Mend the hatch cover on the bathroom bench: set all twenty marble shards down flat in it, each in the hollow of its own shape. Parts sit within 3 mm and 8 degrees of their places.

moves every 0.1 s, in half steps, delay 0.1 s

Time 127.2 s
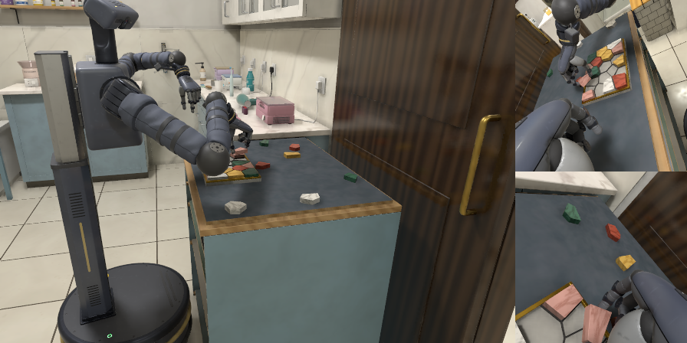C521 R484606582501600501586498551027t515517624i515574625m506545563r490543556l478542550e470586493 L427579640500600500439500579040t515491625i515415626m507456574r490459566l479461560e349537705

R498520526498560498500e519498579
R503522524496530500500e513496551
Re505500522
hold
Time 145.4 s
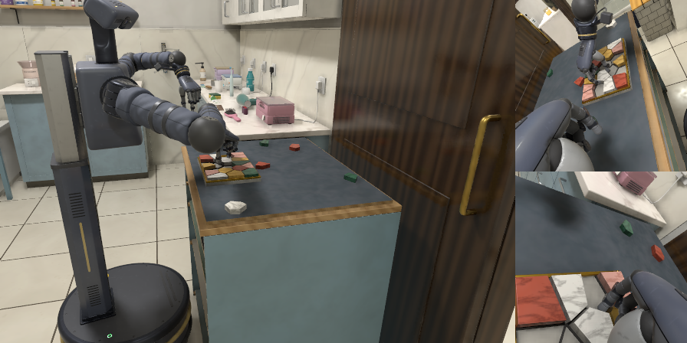C521 R470614576501600501549499587028t515516625i515573625m506545563r490543556l478542551e468563474 L427579640500600500439500579040t515491625i515415626m507456574r490459566l479461560e349537705

R508452496502510502500t500495500i500507500m500499505r500498504l500499504
R527452492504520504500t500498500i500506500m500499506r500499504l500499503e498472492
R549464487504530506500m500500506r500498507l501498506
R569480480506536508500m500500506l500500503
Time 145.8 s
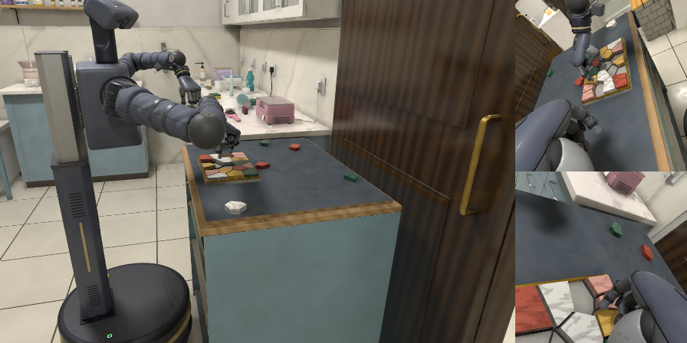C521 R472607575500600502555498583035t515512625i515579626m506544567r490541559l478541553e468559473 L427579640500600500439500579040t515491625i515415626m507456574r490459566l479461560e349537705

R586494475506536508500m500500505r500500504l500500503
R596500474508536506500m500499504r500500502l500500502
R600500472508536504500r500500502
R600500472508538504500
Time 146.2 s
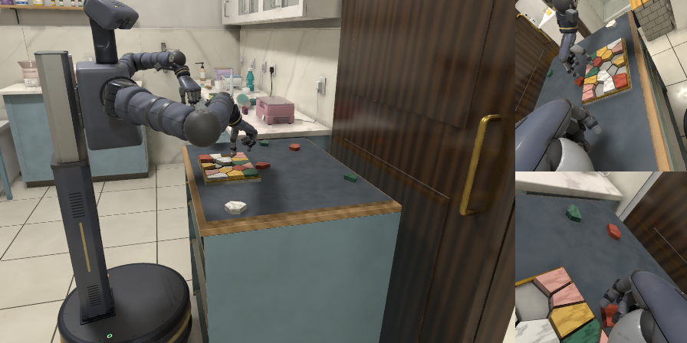C521 R489604570495600507575499566035t515512625i514581626m506544573r490541564l478540557e466558470 L427579640500600500439500579040t515491625i515415626m507456574r490459566l479461560e349537705

R600500472508538504500r500500502l501500501
R600500472508536504500
R602500472508536502500
R600500472508536500500l500499501e509500513
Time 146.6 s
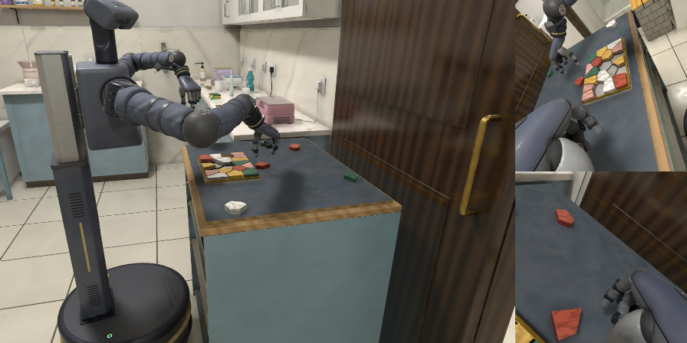C521 R511604564494599514590499543035t515512625i514581626m506543574r490541566l479540559e465558470 L427579640500600500439500579040t515491625i515415626m507456574r490459566l479461560e349537705

R598500472510536501500e511498515
R600498472510536501500e515500521
R600498472508538500500
R600498472508538498500
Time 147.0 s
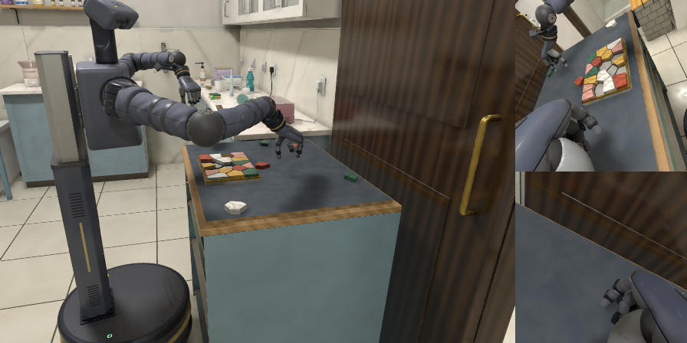C521 R532604558497597522598499518035t515512625i514581626m506543574r490541566l479539560e468558473 L427579640500600500439500579040t515491625i515415626m507456574r490459566l479461560e349537705

R598502472510536499500
R598500472510536499500
R598500472508536498500
R598508474508538496500
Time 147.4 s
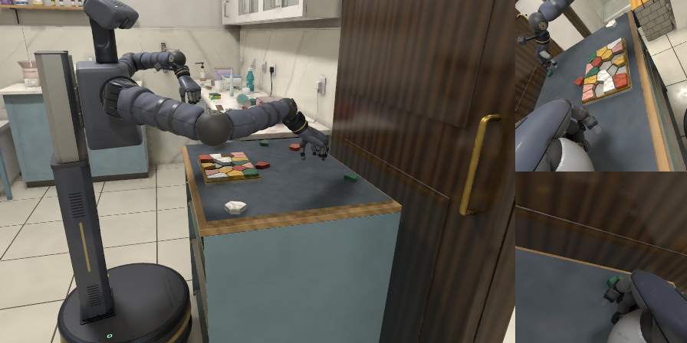C521 R556604551505595530599499487035t515512625i514581626m506543574r490541566l479539560e474561483 L427579640500600500439500579040t515491625i515415626m507456574r490459566l479461560e349537705

R596518474508538494500e527504558
R588524475508536494500
R577522481508536494500
R557528485508536494500
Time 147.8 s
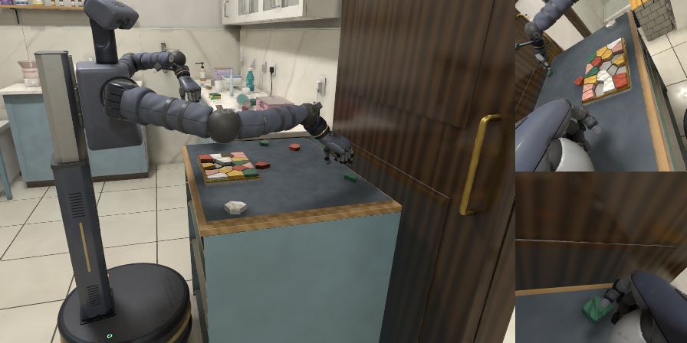C521 R574607546514593533593498464035t515512625i514581626m506543574r490541566l479539560e478561492 L427579640500600500439500579040t515491625i515415626m507456574r490459566l479461560e349537705

R539528490506532494500
R518520495504520496500
hold
hold
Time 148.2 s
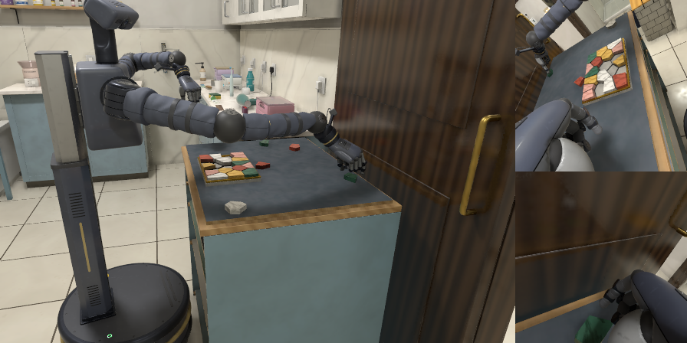C521 R584612544524591533583498445035t515512625i514581626m506543574r490541566l479539560e480564502 L427579640500600500439500579040t515491625i515415626m507456574r490459566l479461560e349537705

hold
R500516500t500504500i501496500
R500532502t500505500i501495500
R500530502i501495500
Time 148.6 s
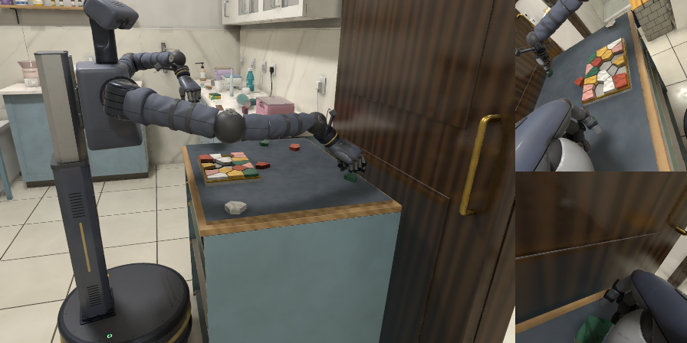C521 R583613544524591533583498445034t515513625i515580626m506543574r490541566l479539560e480565502 L427579640500600500439500579040t515491625i515415626m507456574r490459566l479461560e349537705

R500514500t500504500i500495500
R500504500t500504500i500495500
R498502500498502500500t500504500i500495500
Rt500505500i500495500
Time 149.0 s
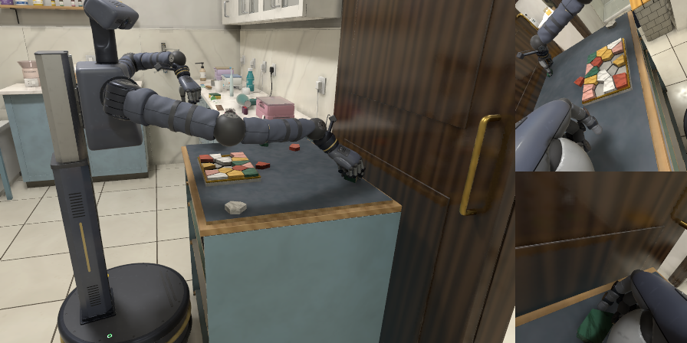C521 R584617544524591533583498445025t515518625i515573626m506543574r490541566l479539560e480567503 L427579640500600500439500579040t515491625i515415626m507456574r490459566l479461560e349537705

R500500500500500500500t500503499i500497499
Rt500507498i501492498m500500498r500500498l500501498
Rt500511497i501488497m500500497r500500497l501500497
Rm500500497l501501497
